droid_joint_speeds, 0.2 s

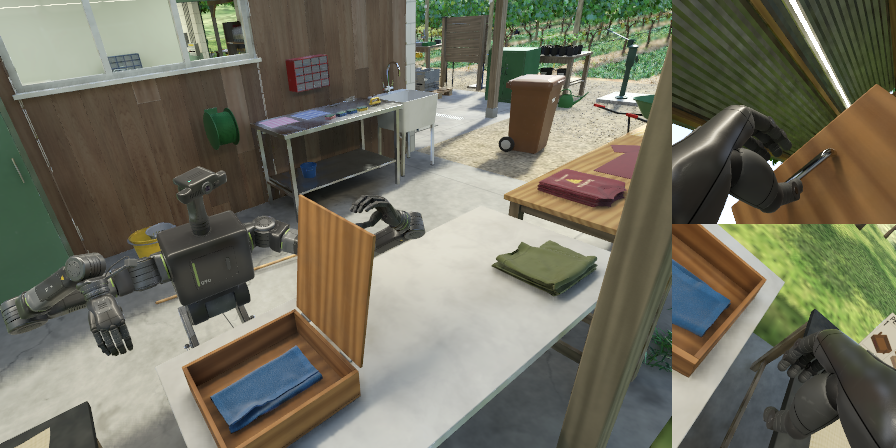R joints 127 82 -74 130 95 -94 44, 369 -315 253, 0 0 -100, 100 7 0, 45, tips 15 17 124, 21 77 125, 4 77 125, -13 77 122, -27 79 109. L joints 82 36 6 51 142 -92 -51, 515 354 453, 7 -100 -4, 13 5 -99, 35, tips 15 -22 124, 21 -72 126, 4 -72 126, -13 -73 122, -27 -75 109. Torso joints 185. Base. Camera 1380 -199 982, -77 43 -47, 53 85 -9

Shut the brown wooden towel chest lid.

[0.00, 0.00, 0.00, 0.00, 0.00, 0.00, 0.00, 0.53, 0.000, 0.000, 0.000, 0.000, 0.000, 0.000, 0.000, 0.000, 0.000, 0.000, 0.000, 0.000, 0.000, 0.000, 0.000, 0.01, 0.00, 0.00, -0.02, 0.00, -0.01, -0.01, 0.63, 0.000, 0.000, 0.000, 0.000, 0.000, 0.000, 0.000, 0.000, 0.000, 0.000, 0.000, 0.000, 0.000, 0.000, 0.000, 0.000, 0.000, 0.000, 0.00]
